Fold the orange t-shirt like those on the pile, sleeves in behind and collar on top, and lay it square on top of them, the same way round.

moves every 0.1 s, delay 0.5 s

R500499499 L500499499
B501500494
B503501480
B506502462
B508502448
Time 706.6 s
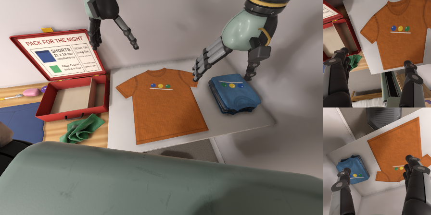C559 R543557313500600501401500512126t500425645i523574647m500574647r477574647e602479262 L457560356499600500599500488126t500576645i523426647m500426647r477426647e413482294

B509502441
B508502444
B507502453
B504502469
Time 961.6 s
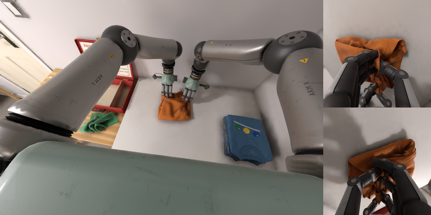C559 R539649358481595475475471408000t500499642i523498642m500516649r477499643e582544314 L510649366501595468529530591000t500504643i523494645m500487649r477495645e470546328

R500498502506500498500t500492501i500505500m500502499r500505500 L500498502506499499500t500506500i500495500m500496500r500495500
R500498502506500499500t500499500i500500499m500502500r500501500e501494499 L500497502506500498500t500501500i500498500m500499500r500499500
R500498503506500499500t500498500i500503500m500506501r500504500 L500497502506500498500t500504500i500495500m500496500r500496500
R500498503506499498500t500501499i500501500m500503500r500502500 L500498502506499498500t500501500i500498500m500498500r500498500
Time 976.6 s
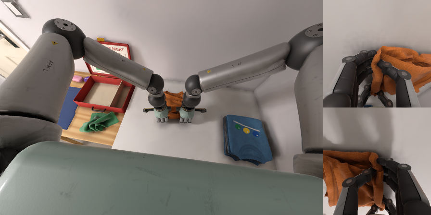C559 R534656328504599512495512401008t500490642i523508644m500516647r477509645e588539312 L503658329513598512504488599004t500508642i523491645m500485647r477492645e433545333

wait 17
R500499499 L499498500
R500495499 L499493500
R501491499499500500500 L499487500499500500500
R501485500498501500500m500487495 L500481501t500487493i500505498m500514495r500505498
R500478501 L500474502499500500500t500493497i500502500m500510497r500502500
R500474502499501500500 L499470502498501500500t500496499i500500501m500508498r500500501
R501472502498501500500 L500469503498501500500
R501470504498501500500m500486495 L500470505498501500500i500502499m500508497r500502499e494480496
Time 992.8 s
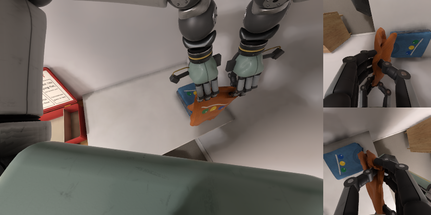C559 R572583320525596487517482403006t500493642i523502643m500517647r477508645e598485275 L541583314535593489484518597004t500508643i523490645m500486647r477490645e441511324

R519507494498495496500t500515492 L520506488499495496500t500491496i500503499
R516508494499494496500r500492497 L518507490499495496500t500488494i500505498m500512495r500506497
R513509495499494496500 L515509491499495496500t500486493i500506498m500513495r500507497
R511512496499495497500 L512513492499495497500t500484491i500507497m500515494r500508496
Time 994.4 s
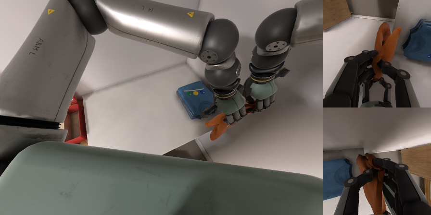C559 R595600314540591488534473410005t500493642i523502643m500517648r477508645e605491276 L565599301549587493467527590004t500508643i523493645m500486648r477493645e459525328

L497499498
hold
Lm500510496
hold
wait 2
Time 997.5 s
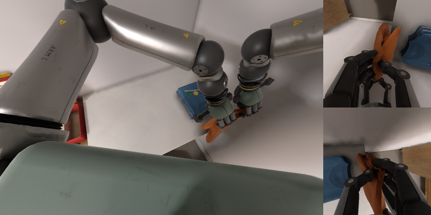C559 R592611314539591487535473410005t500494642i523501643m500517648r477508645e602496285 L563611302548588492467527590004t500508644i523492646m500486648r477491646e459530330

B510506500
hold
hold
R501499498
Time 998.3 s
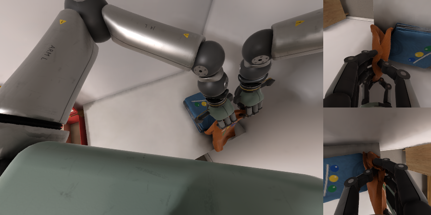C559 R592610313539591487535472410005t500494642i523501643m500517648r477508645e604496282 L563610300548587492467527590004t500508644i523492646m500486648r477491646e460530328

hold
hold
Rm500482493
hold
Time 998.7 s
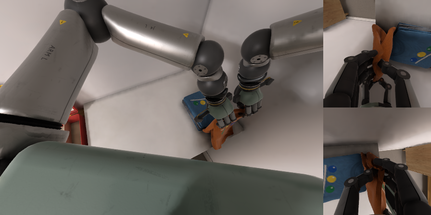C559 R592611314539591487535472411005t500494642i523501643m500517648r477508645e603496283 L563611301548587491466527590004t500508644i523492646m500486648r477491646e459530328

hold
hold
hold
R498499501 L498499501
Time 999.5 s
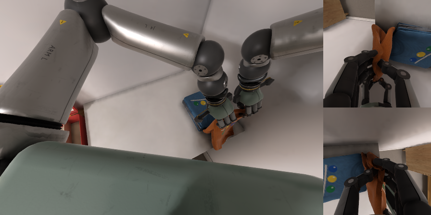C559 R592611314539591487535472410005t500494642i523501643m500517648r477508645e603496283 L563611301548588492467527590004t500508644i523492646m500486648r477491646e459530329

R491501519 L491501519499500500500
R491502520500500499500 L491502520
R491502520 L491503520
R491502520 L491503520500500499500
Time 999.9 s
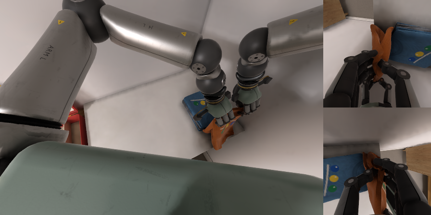C559 R590611317539591487535472410005t500494642i523501643m500517648r477508645e600497286 L562611305548588492467527590004t500508644i523492646m500486648r477491646e456531330

R491503520500500500500 L491503519
R492504519 L491504519
R492506519499500500500 L491505519e491502501
R492507519 L491507520499500500500e492503501
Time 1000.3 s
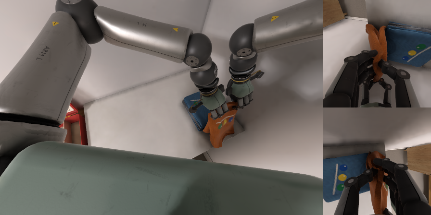C559 R586612327539591486534472410005t500494642i523501643m500517648r477508645e595499292 L558612315547588491467528590004t500508644i523492646m500486648r477491646e451532331

R492508519500500499500 L492508519e494505501
R492509519 L492510518e495506501
R492510518 L491510518500500499500
R493510517500500500500 L492510518
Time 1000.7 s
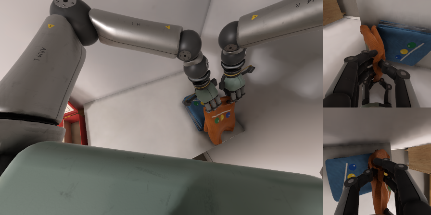C559 R584614335539591486534471411005t500494642i523501643m500517648r477508645e589503298 L555614322548587490467528590004t500508644i523492646m500486648r477491646e446534331

R493510517499500500500 L492511517499501499500
R493511517499500499500 L493511517
R493513516 L493512517
R494513516500500499500 L493513516499500500500
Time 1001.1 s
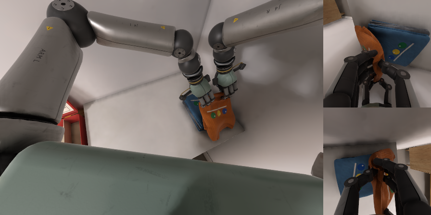C559 R580619345540590485534470411005t500494642i523501643m500517648r477508645e582508304 L551618332549587489467530590004t500508644i523492646m500486648r477491646e443536332

R494513515499500499500 L493513514
R495512512 L494512512499500499500
R496510510 L495511510
R497507507500500500500 L497508507
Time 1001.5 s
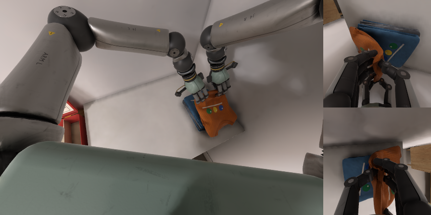C559 R577623352540590483534468411005t500494642i523501643m500517648r477508645e574515309 L549623339549586488469531590004t500508644i523492646m500486648r477491646e442540332

R498505504 L498504503
L499501501500500500500
R500500499 L499500500
hold
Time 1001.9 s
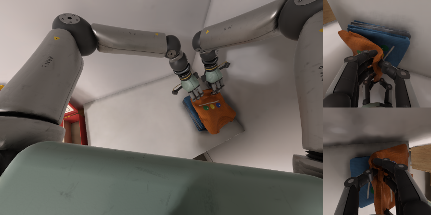C559 R575629358541589482533467412005t500494642i523501643m500517648r477508645e568522313 L546629346550586486469533589004t500508643i523492646m500486648r477491646e441544332

hold
hold
hold
hold
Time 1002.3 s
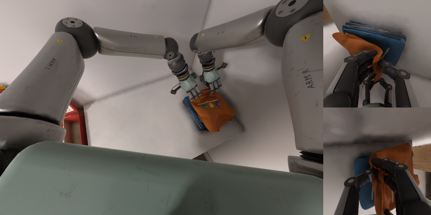C559 R574631360541589482533467412005t500494642i523501643m500517648r477508645e566525314 L545631347550586486469533589004t500508643i523492646m500486648r477491646e442544332

R500499499500501500500 L499499499
R499500499500502500500 L498500500500501500500
R498501499500503500500 L497501501500502500500
R498502499500503499500 L496502502500503500500
R498503499500504499500 L495503504500504500500
R497504500500505500500 L495504505500505500500
R497505501500505500500 L495504505500505500500
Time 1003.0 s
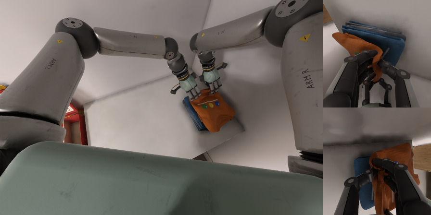C559 R574631360541589481532467411005t500494642i523501643m500517648r477508645e566525314 L545631348550586485469533589004t500508643i523492646m500486648r477491646e441545333

R497506500500505500500 L495505507500505500500
R498506501500505500500 L495506507500505500500
R498506502500505500500 L496507507500505500500
R498505502500504500500 L497506507500504499500
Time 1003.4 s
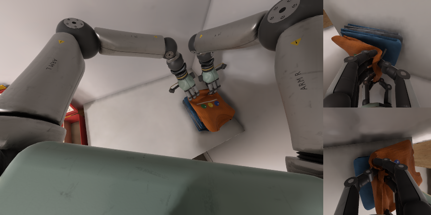C559 R573633360540589478526466409005t500494642i523501643m500517648r477508645e565528315 L543633349548586482475533591004t500508643i523492646m500486648r477491646e442545332

R498505501500503500500 L497504506500503499500
R499504500500503500500 L497503505500503500500
R499503500 L498502503
hold
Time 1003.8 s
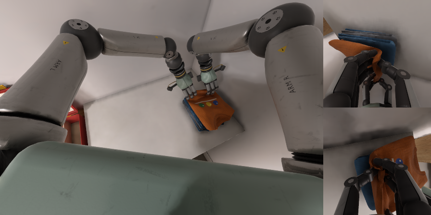C559 R572636362538589475519466408005t500494641i523501643m500517648r477508645e563534316 L542636353547586478482533592004t500508643i523492646m500486648r477491646e445546332

L500500499
hold
hold
hold
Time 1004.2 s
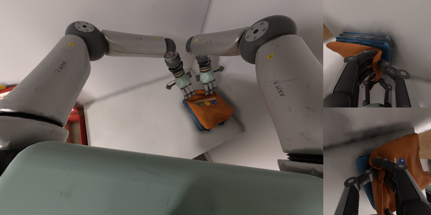C559 R571638363537589473515466407005t500494641i523501643m500517648r477508646e561538317 L541638356546585476486534593004t500508643i523491646m500486648r477491646e447546332

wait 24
R500500500502501500500 L499498501502500500500
R500500501504500500500 L498498503503500501500
R500499502504500500500 L498498503504500501500
R500499502504499501500t500513494i500499500m500483494r500492497 L499498502504500501500
R499499502504499501500t500508497i500502501m500486495r500494498 L498498503504499501500t500495498i500502499m500508497r500502499
R499499502505499501500t500506497i500503501r500495498 L498498503505498501500t500501500i500499500m500504498r500499500
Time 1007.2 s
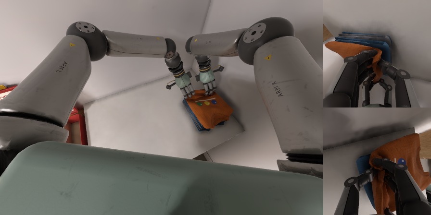C559 R571638363537589474515466407005t500494641i523501643m500517648r477509646e561538317 L541638356546585476486533593004t500508643i523491646m500486648r477491646e447546332

R499499502506499501500t500503499i500505502m500489497r500497499 L498498502505498501500t500506501i500496501m500501499r500496501
R499498502505499501500t500497501i500507502m500492497r500500499 L498498501505499501500t500505501m500502499r500497501
R499498502505499501500t500491502i500512502m500498498r500505500 L498498502505499501500t500508501i500494501m500498499r500494501
R499499503506499501500t500493502i500508502m500495498r500502500 L498498502505498502500t500504501i500498500m500500499r500498500
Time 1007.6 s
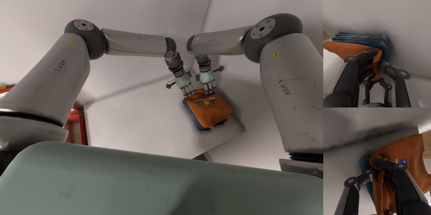C559 R571638365536591480516472405006t500494642i523501643m500517648r477509646e565535316 L540637358545588482485527595004t500508644i523491646m500486648r477491646e447545332

R499499502505499502500t500491502i500510502m500499499r500505501 L499498502505498502500t500507500i500496500m500496499r500495500e502494500
R498498502505498502500i500504501m500499499 L499498501505499501500t500501500i500499500m500499500r500499500
R499498502505498501500t500491500i500506500m500503499r500506500 L499498502505499501500t500503500i500496500m500495500r500495500
R499499502506499501500t500497500i500501500m500501500r500501500 L498499502505498501500t500501500i500498500m500498500r500498500
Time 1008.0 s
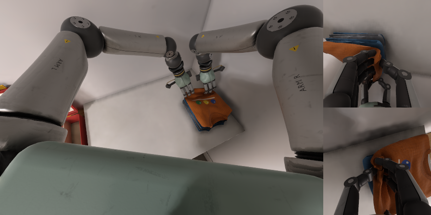C559 R571637366535593486518479404008t500491643i523506645m500517648r477511646e570532315 L540637359544589489483520596009t500513645i523488647m500487647r477488647e445543332

R498499502506499501500t500497500i500504500m500505500r500504500 L498499502505498501500t500504500i500495500m500495500r500495500
R498498502505499501500t500500499i500502500m500503501r500502500 L498498502505498501500t500501500i500498500m500499500r500499500
R498499504504498501500t500497500i500506500m500506500r500505500e507505499 L498499503505498501500t500504500i500496500m500496500r500496500
R497499506504498501500t500499500i500502500m500502500r500501500e506508500 L497500505504498501500t500501500i500499500m500499500r500499500
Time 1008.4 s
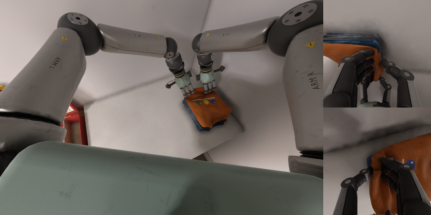C559 R570637368533594495521487403015t500482645i523516647m500515646r477516647e575530314 L539637361542591497480513597016t500519645i523485647m500484646r477485647e445541332

R497500506504498501500t500496500i500504500m500504500r500504500 L497500505504498501500t500504500i500496500m500496500r500496500
R496500507504498501500t500498500i500501500m500501500r500501500 L497499506504498501500t500501500i500499500m500499500r500499500
R496500506504498501500t500495500i500504500m500505500r500505500 L497500505504498501500t500504500i500496500m500496500r500496500
R497500506504499501500t500499500i500501500m500501500r500501500e503507501 L497500505504498501500t500501500i500499500m500499500r500499500
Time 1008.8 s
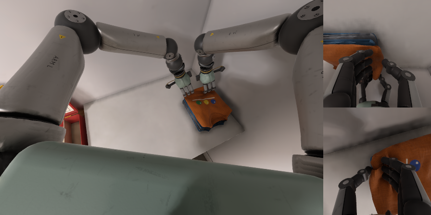C559 R570637370532595503522495403023t500479645i523519646m500519647r477519647e579529313 L538637362541591505477505597022t500521645i523481647m500481646r477481647e444540332

R497500507504499501500t500496500i500504500m500504500r500504500e504509501 L497500505504498501500t500504500i500496500m500496500r500496500
R497499507504498501500t500499500i500502500m500501500r500501500e503507501 L497499506504498501500t500501500i500499500m500499500r500499500
R497494505t500496500i500504500m500504500r500504500e501502500 L497494504t500504500i500496500m500496500r500496500
R496490503t500499500i500501500m500501500r500501500 L496489503t500501500i500499500m500499500r500499500
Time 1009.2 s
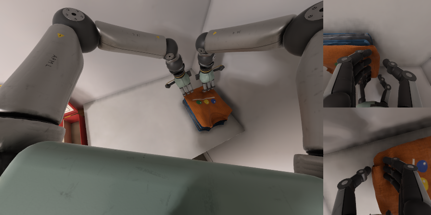C559 R568637374530595510526502403030t500475645i523523647m500523647r477523647e580529312 L537637366539591512474498597028t500524645i523478647m500478646r477478647e444539332

R497487502t500497500i500503500m500503500r500503500 L496487503t500504500i500496500m500496500r500496500
R496486501 L497487502t500504500
R497485499 L498485499
R498483496 L498483495e499488498
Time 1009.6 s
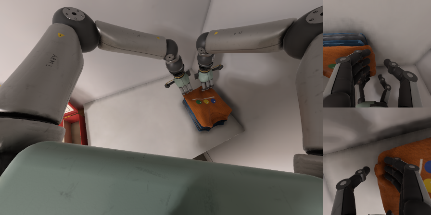C559 R567637377528595515527507404035t500473645i523526647m500526647r477526647e582531312 L536637368537591518472493596033t500526645i523476647m500475647r477475647e444538332

R499482494t500499500 L498482493
R499482493 L499482494
R498483493 L499483494
R498483495 L498483495
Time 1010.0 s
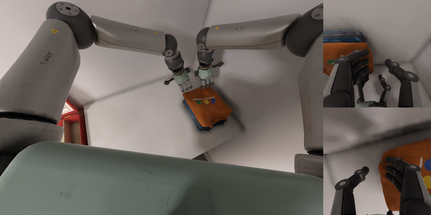C559 R566632378528595515527507404040t500470645i523528647m500529647r477529647e582528312 L535631370538591518472493596040t500530645i523472647m500472647r477472647e443535331

R499490496 L498490496
hold
hold
hold
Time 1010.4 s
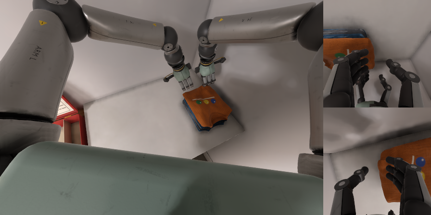C559 R565624376528595515528507404042t500470645i523529647m500529647r477529647e584523310 L534624368538591518471493596042t500531645i523471647m500471647r477471647e441529330

hold
R498497497t500499500i500501500m500501500r500501500 L497497497500501501500i500499500m500499500r500499500
R496494495500501501500 L495495495
R494491492499502502500t500497500i500503500m500503500r500503500 L492492493500502502500t500503500i500497500m500497500r500497500
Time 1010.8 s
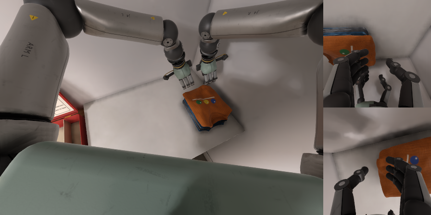C559 R565621375528595515527507404042t500470645i523529647m500529647r477529647e584522309 L534620367537591518471493596042t500531645i523471647m500471647r477471647e440528330

R493490490499502503500t500499500i500501500m500501500r500501500 L488490491499502503500t500501500i500499500m500499500r500499500
R491488488499502503500t500496500i500504500m500504500r500504500 L485488490498503503500t500504500i500496500m500496500r500496500
R489485486498503504500t500499500i500501500m500501500r500501500 L483486488498503504500t500501500i500499500m500499500r500499500
R489485485498504504500t500495500i500504500m500504500r500504500e500488495 L481486487499503504500t500504500i500496500m500496500r500496500
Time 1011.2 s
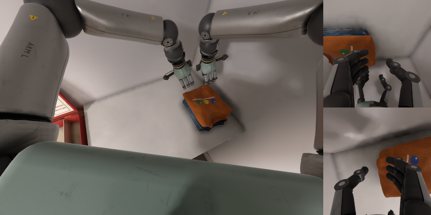C559 R564620374528595515527507404042t500469645i523529647m500529647r477529647e584521309 L533620366537591517472493596042t500531645i523471647m500471647r477471647e439527330

R489486484498504504500t500499500i500501500m500501500r500501500e498484494 L481486486499504504500t500501500i500499500m500499500r500499500
R489486484498503504500t500495500i500504500m500504500r500504500e500488495 L480488486498504504500t500504500i500496500m500496500r500496500
R489487485498503504500t500499500i500501500m500501500r500501500e504493495 L481488487498504504500t500501500i500499500m500499500r500499500
R489490485498503504500t500495500i500504500m500504500r500504500 L481490487498504505500t500504500i500496500m500496500r500496500
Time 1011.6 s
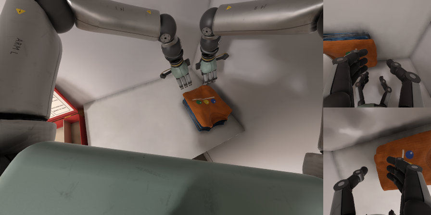C559 R560615369524596512523506403048t500467645i523532647m500532647r477532647e587518307 L527615362533593514477494597047t500533645i523468647m500468647r477468647e436523328

R489491484498503505500t500499500i500501500m500501500r500501500 L481491487498503505500t500501500i500499500m500499500r500499500
R489491483499504504500t500496500i500504500m500504500r500504500e503492495 L480492487498503504500t500504500i500496500m500496500r500496500
R489492483499504503500t500499500i500501500m500501500r500501500e499488494 L480492487499503504500t500501500i500499500m500499500r500499500
R488493483499503503500t500495500i500505500m500504500r500504500e500492495 L479493486499503504500t500505500i500496500m500496500r500496500
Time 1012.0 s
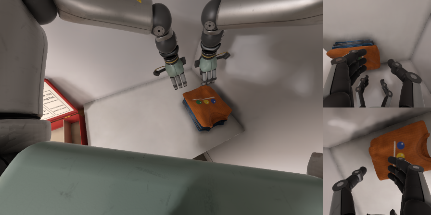C559 R556610364519598509518505402052t500464645i523534647m500534647r477534647e588512304 L520610357529595511482495598051t500535645i523466647m500466647r477466647e430517326

R489494482499503503500t500498500i500501500m500501500r500501500 L479493486499504503500t500502500i500499500m500499500r500499500e489491493
R490493483499503503500t500495500i500504500m500504500r500504500 L480494488499504503500t500505500i500496500m500496500r500496500
R489494483499503503500t500499500i500501500m500502500r500502500 L481494488500503503500t500501500i500499500m500499500r500499500
R489495482499503503500t500496500i500505500m500505500r500505500 L479494487500503504500t500504500i500496500m500496500r500496500
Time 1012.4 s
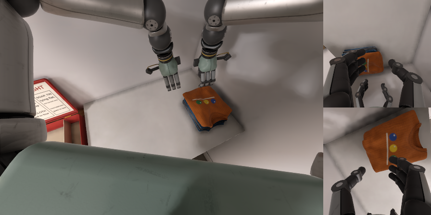C559 R551606357513599506513504401057t500462645i523537647m500537647r477537647e589509301 L511607352523597507487496599056t500538645i523463647m500463647r477463647e425513323

R489494482499503503500t500499500i500502500m500502500r500502500 L479494486499503504500t500502500i500498500m500499500r500499500
R489494482499503502500t500495500i500505500m500504500r500504500 L479495486499503503500t500505500i500495500m500495500r500495500
R489495482500503502500t500498500i500501500m500501500r500501500 L479495487499503503500t500502500i500499500m500498500r500498500
R489495481500503503500t500495500i500504500m500504500r500504500 L478495487499503504500t500504500i500496500m500495500r500495500
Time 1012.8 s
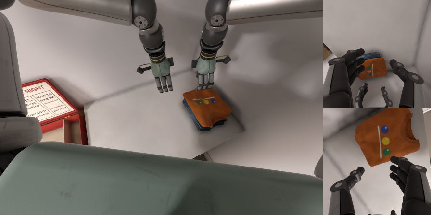C559 R546604350509599504508503400063t500458645i523540647m500539647r477539647e592507299 L502604346519598504492497600062t500541645i523461647m500461647r477461647e419510320

R490495481499503503500t500498500i500501500m500502500r500502500 L479496487500503504500t500502500i500498500m500498500r500498500
R490496481499503503500t500495500i500505500m500505500r500505500 L479497486500503503500t500505500i500495500m500495500r500495500e488495491
R490497481499503503500t500498500i500502500m500502500r500502500 L478496486499503503500t500502500i500498500m500498500r500498500
R489497481499503503500t500495500i500505500m500505500r500505500 L477496487499503504500t500505500i500495500m500496500r500496500
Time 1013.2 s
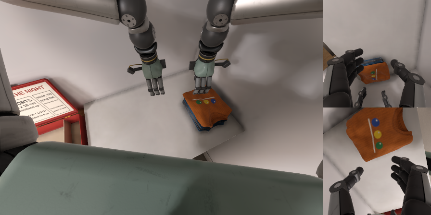C559 R541602341505600503503502400070t500455645i523544647m500543647r477543647e595506298 L491602340514599502498498600069t500544645i523457647m500457647r477457647e413508317

R489497481499503502500t500498500i500502500m500502500r500502500 L478498488499503504500t500502500i500498500m500498500r500498500
R491498483500503502500t500495500i500505500m500505500r500505500 L481499489499503503500t500505500i500495500m500495500r500495500
R493499486500502502500t500498500i500501500m500501500r500501500 L485499490500503502500t500502500i500499500m500499500r500499500
R495499489499502502500t500495500i500504500m500504500r500504500e500499499 L489499492500502502500t500505500i500496500m500496500r500496500
